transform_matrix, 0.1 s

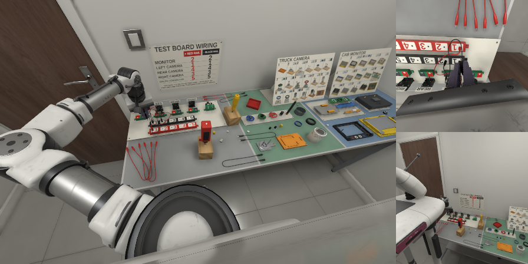R 786 152 149, 9 2 -100, -26 96 0, 8. Base. Head -11 52. Camera 243 -15 654, 60 -12 -79, -20 -98 0
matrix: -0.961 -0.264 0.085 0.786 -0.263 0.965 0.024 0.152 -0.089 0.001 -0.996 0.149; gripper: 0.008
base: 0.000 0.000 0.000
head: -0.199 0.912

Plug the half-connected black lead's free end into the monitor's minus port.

matrix: -0.917 -0.256 0.307 0.840 -0.242 0.967 0.082 0.176 -0.317 0.001 -0.948 0.147; gripper: 0.000
head: -0.198 0.911
